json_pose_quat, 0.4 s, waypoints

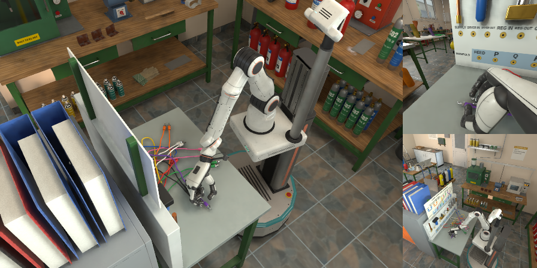R 502 295 28, -9 55 -83, 97 23 5, 11, tips 24 43 154, 25 90 157, 9 62 105, -14 57 94, -30 55 85. Base. Camera 831 953 1409, -26 -58 -77, -92 39 1
{"arm": {"position": [0.502, 0.295, 0.028], "rotation": [0.216, -0.587, -0.755, -0.199], "gripper": 0.011, "thumb": [0.024, 0.043, 0.154], "index": [0.025, 0.090, 0.157], "middle": [0.009, 0.062, 0.105], "ring": [-0.014, 0.057, 0.094], "little": [-0.030, 0.055, 0.085]}, "base": [0.000, 0.000, 0.000]}

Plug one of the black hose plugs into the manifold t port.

{"arm": {"position": [0.496, 0.313, 0.012], "rotation": [0.228, -0.591, -0.751, -0.184], "gripper": 0.012, "thumb": [0.024, 0.042, 0.155], "index": [0.025, 0.090, 0.156], "little": [-0.030, 0.056, 0.085]}}
